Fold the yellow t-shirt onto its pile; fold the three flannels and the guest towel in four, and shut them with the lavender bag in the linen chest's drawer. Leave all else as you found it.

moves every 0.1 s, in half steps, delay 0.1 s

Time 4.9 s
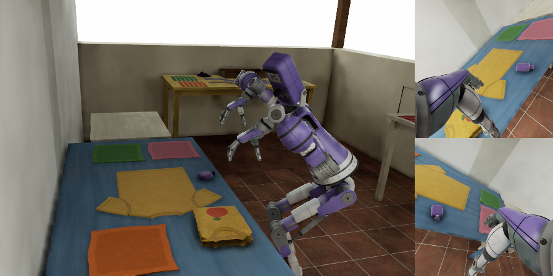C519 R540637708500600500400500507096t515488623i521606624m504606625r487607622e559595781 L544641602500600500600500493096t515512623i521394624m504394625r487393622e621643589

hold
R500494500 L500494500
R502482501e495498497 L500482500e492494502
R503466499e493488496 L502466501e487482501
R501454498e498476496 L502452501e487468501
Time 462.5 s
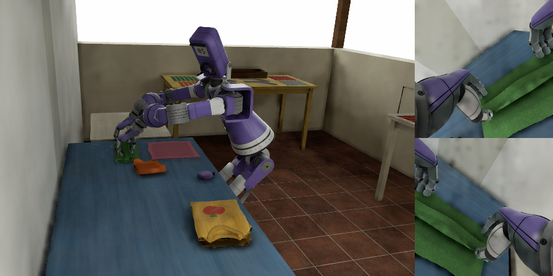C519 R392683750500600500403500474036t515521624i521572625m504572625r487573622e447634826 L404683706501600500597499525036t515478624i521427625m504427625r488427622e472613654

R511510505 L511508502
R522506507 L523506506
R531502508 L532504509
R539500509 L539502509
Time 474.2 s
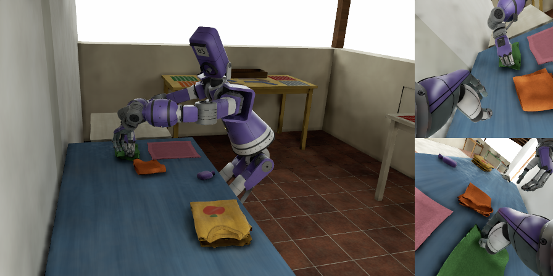C519 R409684708500600499525499403000t515543621i519560625m504558624r487555622e438635794 L414655646501600499573499431030t515476624i521431626m504430626r488430622e503603628

R498476511491500496500 L494504527
R496478514489500498500 L492504526e495494504
R496480517489500498500 L493504524e495492504
R494480520488500497500 L493504522
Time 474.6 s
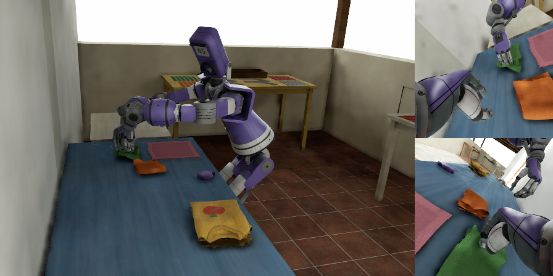C519 R409679711502600491525491404000t515544621i519560625m504558624r487555622e439634799 L413656653501600499573499431030t515476624i521431626m504430626r488430622e501602629

R494482523488500497500 L495504518
R494484520491500496500 L496502517
R496490517492500497500 L497502515
R497494512 L497502508
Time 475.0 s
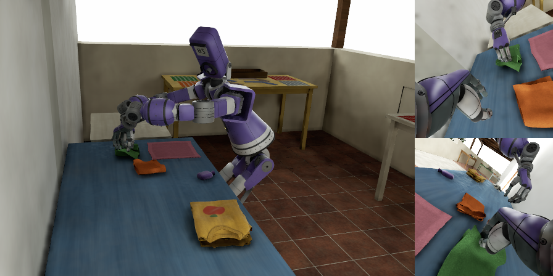C519 R408675715505598483524483405000t515544621i519560625m504558624r487555622e440635804 L412656656501600499573499431030t515476624i521431626m504430626r488430622e500602629

R498498506498500499500 L498502503
hold
hold
hold
hold
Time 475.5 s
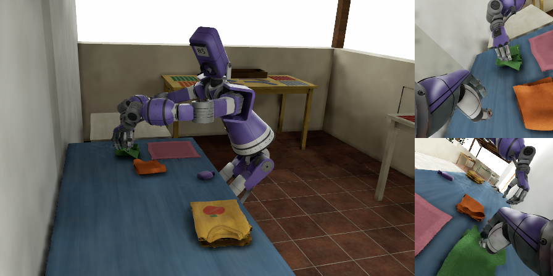C519 R407675716505598483524482405000t515544621i519560625m504558624r487555622e440636805 L412656657501600500573499431030t515476624i521431626m504430626r488430622e499602629

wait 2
R502502494502500501500
R504506486505500503500
R507510478509498504500
R508512474511498502500
R509514472512500503500
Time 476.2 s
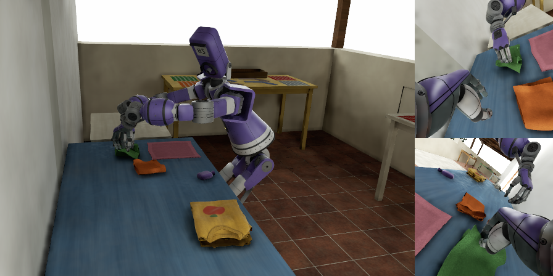C519 R408677713503599487525487404000t515544621i519560625m504558624r487555622e439635801 L412656657501600499573499431030t515476624i521431626m504430626r488430622e499602629

R511516473511500505500
R508518474509500504500e494490472
R507522478511500502500
R508522481508500503500r500499500
